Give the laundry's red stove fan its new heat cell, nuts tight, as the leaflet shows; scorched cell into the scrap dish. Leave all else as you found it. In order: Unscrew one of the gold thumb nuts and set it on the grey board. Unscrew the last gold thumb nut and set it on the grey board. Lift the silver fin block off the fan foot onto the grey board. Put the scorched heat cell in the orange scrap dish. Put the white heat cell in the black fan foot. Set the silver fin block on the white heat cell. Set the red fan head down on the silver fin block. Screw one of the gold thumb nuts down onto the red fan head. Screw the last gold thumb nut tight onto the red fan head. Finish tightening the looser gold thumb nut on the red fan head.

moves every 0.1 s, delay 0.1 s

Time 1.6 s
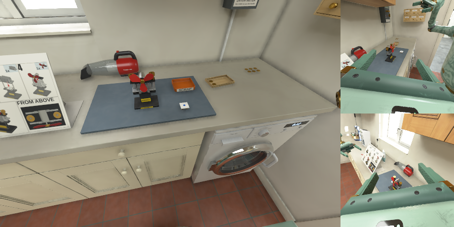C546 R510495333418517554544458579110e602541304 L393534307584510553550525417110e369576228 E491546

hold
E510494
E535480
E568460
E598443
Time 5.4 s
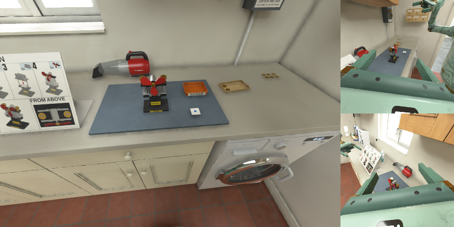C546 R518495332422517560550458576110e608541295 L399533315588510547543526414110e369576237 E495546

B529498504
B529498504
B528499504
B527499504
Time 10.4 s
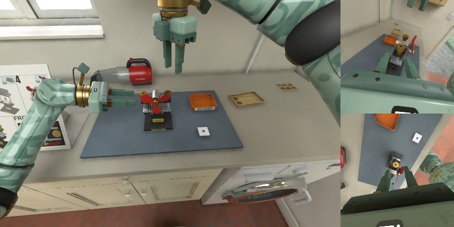C546 R500546344500600500564500423036e559515310 L466571342592528528530500404042e392589266 E495546

L500498499
hold
hold
hold
R497512499500505500497 L507505501501503496497
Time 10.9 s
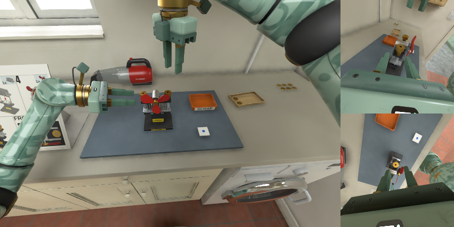C546 R500546344500600500564500423036e559515310 L466571342592528528530500404042e392589266 E495546

R493525498500510500500 L513510502502507493500
R491533499500512500500 L517510502501510493500
R491532499500512500500 L517507502501511494500
R493527498500510500500 L515504501501510495500
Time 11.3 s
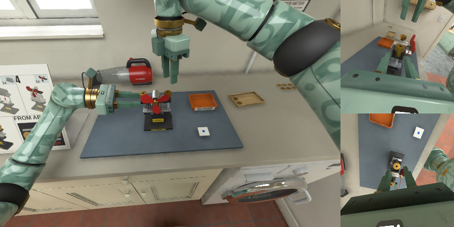C546 R497557344500600500552500415033e559522312 L471574342596520518519500402039e396591268 E495546

R495520498500507500500 L512502501501509495500
R497511499500504500497 L508500500501506497500
R499503499500502500497 L504500500
R500499499500500501497 L501500499500501500500
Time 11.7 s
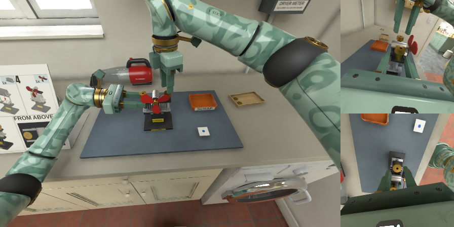C546 R495564344500600500544500410030e558528313 L476575343599514508508500400039e401591273 E495546

hold
R500500499500500500500
L500499500500500500461
hold
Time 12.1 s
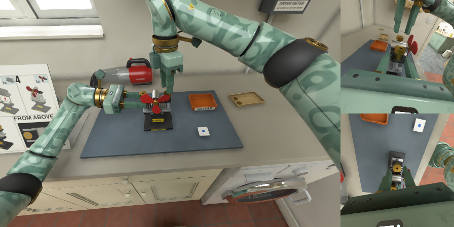C546 R495564344500600500544500410030e558529313 L476575343599514507507500400038e401591273 E495546

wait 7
R500499499
hold
hold
hold
R501504500
R501510500
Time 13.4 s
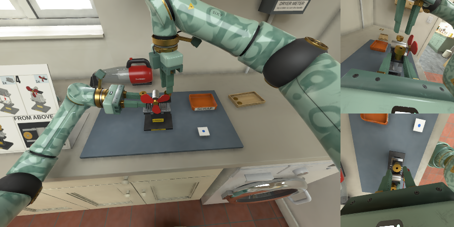C546 R495564344500600500544500410030e558529313 L476575343599514507507500400031e401591273 E495546

R501512500
R501510499
R501507499
R501503500500500500470
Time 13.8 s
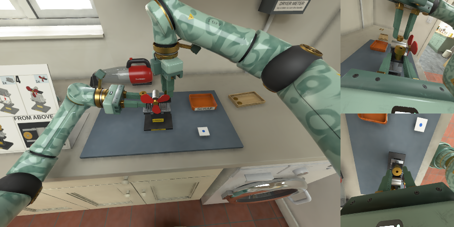C546 R496569344500600500544500410030e559532314 L476575343599514507507500400031e401591273 E495546

hold
hold
hold
R500500499501497500500
R500499499500483500500
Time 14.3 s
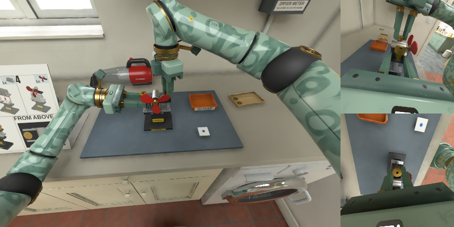C546 R496569344500600499544500410023e559532314 L476575343599514507507500400031e401591273 E495546

R500499499500467500500
R500499499500452500500
R500499499500443500500
R500499499500439500500
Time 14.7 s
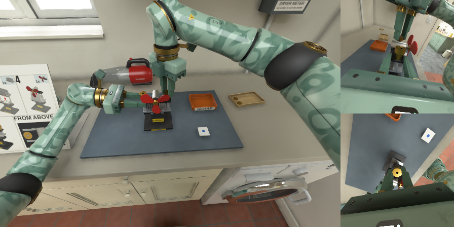C546 R496569344500600500577500436023e559530313 L476575343599514507507500400031e401591273 E495546

R500500499500439500500
R500500499499438500500
R500500499499439500500e499493499
R500500499500438500500
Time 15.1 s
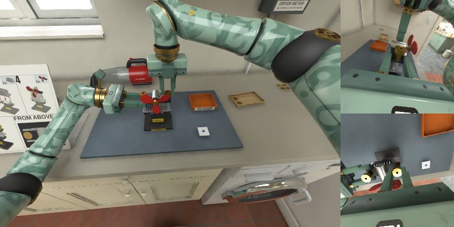C546 R496569344500600500598500520023e560525313 L476575343599514507507500400031e401591273 E495546

R500499499500439500500
R500500499500439500500
R500500499500439500500
R500500499499439499500
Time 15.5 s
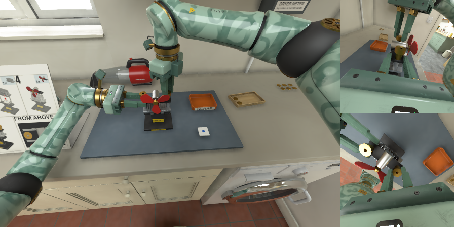C546 R496569344500600500545500589023e560521312 L476575343599514507507500400031e401591273 E495546

R500500499499439499500
R500500499500439500500e500496499
R500500499500438500500
R500500499499439500500
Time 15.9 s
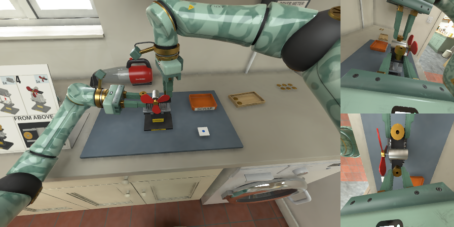C546 R496569344500600500459500591023e560518311 L476575343599514507507500400031e401591273 E495546

R500500499499439500500
R500500498499438500500
R500500498499444499510
R500500498500470499508
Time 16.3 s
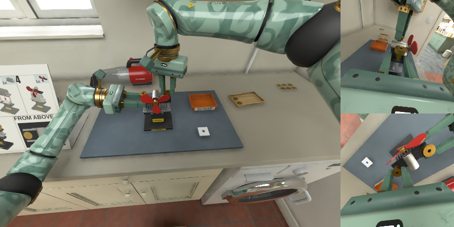C546 R496569344499600500403499525023e560515310 L476575343599514507507500400031e401591273 E495546

R500499499500502500500
R501499500500532500500e501506502
R501499500500551500500
R500499500500560500500
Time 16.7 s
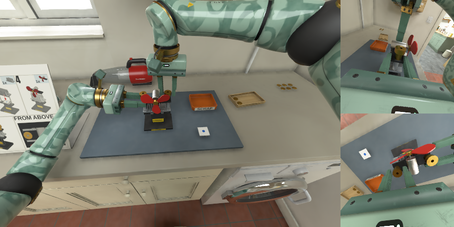C546 R496569344500600500400500509031e560515310 L476575343599514507507500400031e401591273 E495546

R500499499501562500500
R500500499501561500500
R500500499501561500500
R500499500500561500500
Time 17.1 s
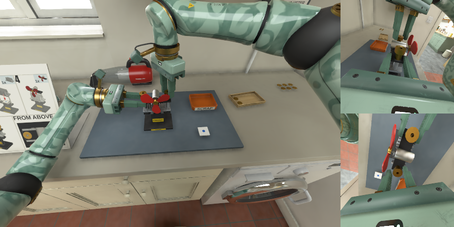C546 R496569344500600500451500587031e560517311 L476575343599514507507500400031e401591273 E495546

R500499499500562500500e501509502
R500499499501561500500
R500500499501561500500
R500500499501561500500
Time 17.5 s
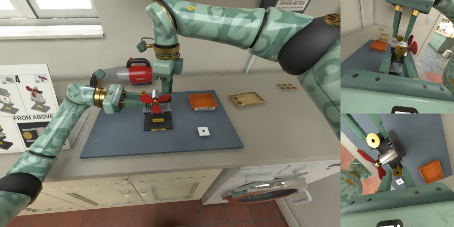C546 R496569344500600500538500593031e560520312 L476575343599514507507500400031e401591273 E495546

R500500500501561500500
R500499500500561500500e499511502
R500499499500561500500
R500500499500561500500
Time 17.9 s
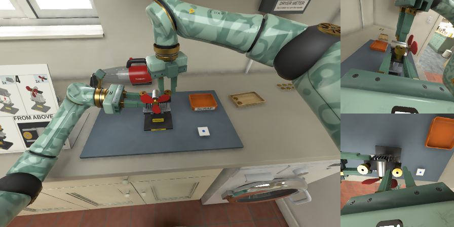C546 R496569344500600500596500528031e560524313 L476575343599514507507500400031e401591273 E495546

R500500499501561500500
R500500499501561500500
R500499499500561500500e497513502
R500499499500561500500
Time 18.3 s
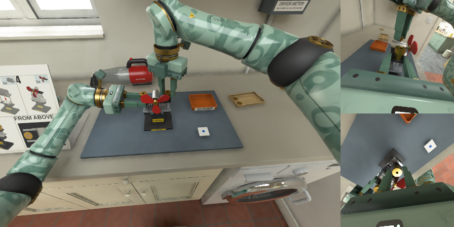C546 R496569344500600500582500443031e560529313 L476576343599514507507500400031e401591273 E495546

R500500499500561500500
R500500499500561500500e498504501
R500499499500561500500e500498500
R500499499500561500500
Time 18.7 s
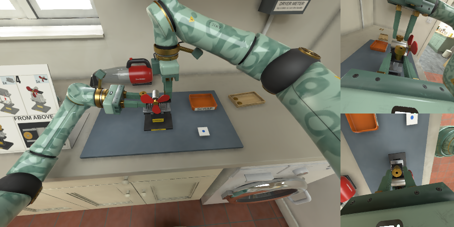C546 R496569344500600500506500400031e559533314 L476575343599514507507500400031e401591273 E495546

R500499500500556500469
R500500499500530500500
R500500499500498500500
R500500499500468500500
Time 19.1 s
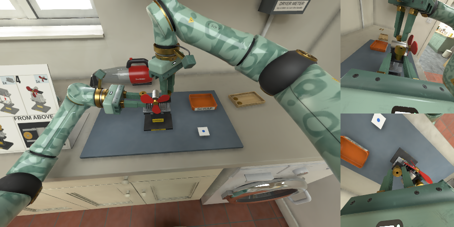C546 R496569344500600500439500421025e558534314 L476575343599514507507500400031e401591273 E495546

R500500499500449500500
R500500499500440500500
R500500499500438499500
R501500499500439499500
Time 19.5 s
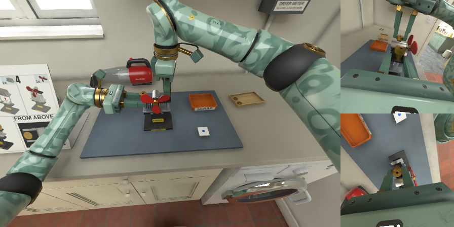C546 R496569344499600500498500400024e560530314 L476575343599514507507500400031e401591273 E495546

R501500499500439500500e502492499
R501500499500439500500
R500500499500439499500
R500500500500439499500
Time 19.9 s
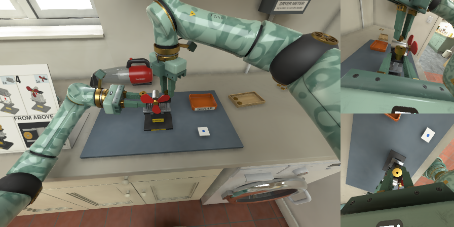C546 R496569344499600500577501436024e560526313 L476575343599514507507500400031e401591273 E495546

R500500500499438500500
R501500500499439499500
R501500500500439500500
R500500500500439500500e499495499
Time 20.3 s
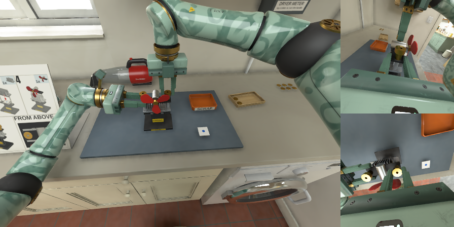C546 R496569344500600499598500520024e560521312 L476575343599514507507500400031e401591273 E495546

R500500500500439500500
R500500500500439500500
R500500499500438500500
R500500499500438500500
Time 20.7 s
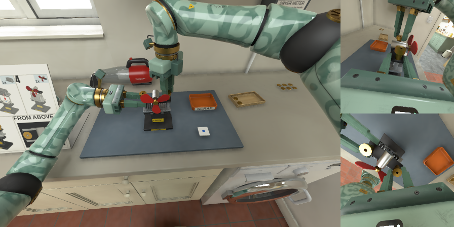C546 R496569344500600500546500589024e560518311 L476575343599514507507500400031e401591273 E495546

R500500499500439500500
R500500499499439500500
R500500499499439500500
R500500499499438500500
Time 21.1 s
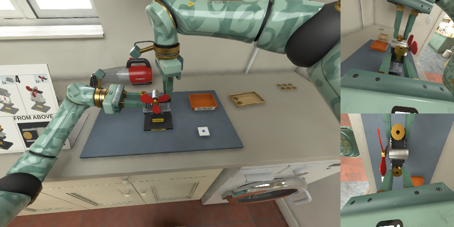C546 R496569344500600500459500591024e560515310 L476575343599514507507500400031e401591273 E495546

R500500499499438500500
R501500499499439500500
R501500499500443500500
R501500499500464499500
